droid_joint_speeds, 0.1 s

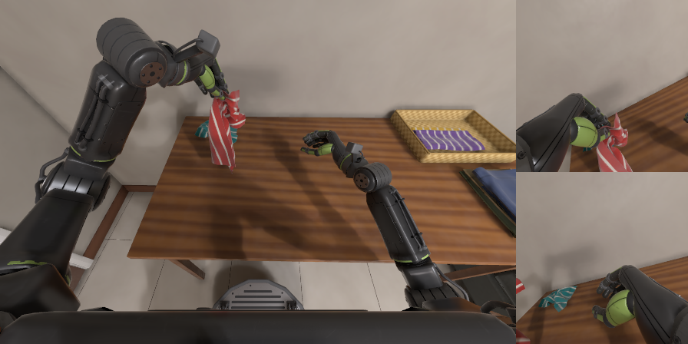R joints 10 29 -10 112 41 -38 53, 547 -159 927, 41 78 -47, 91 -33 24, 22, tips 15 28 124, 21 65 125, 4 65 125, -13 66 122, -27 68 109. L joints 64 29 -35 115 41 -91 52, 540 90 1110, 29 -32 -90, -94 6 -32, 0, tips 15 -38 125, 23 -50 126, 4 -49 127, -13 -47 122, -27 -49 109. Torso joints 392. Base. Head 0 52. Camera 98 -1 1354, 62 0 -79, 0 -100 0

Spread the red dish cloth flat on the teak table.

[-0.19, -0.27, 0.12, 0.01, -0.07, 0.11, 0.20, 0.77, 0.000, 0.000, 0.000, 0.000, 0.000, 0.000, 0.000, 0.000, 0.000, 0.000, 0.000, 0.000, 0.000, 0.000, 0.000, 0.18, -0.24, -0.04, -0.07, -0.17, -0.13, 0.26, 1.00, 0.000, 0.000, 0.000, 0.000, 0.000, 0.000, 0.000, 0.000, 0.000, 0.000, 0.000, 0.000, 0.000, 0.000, 0.000, 0.000, 0.000, 0.000, 0.00, 0.00, 0.00]
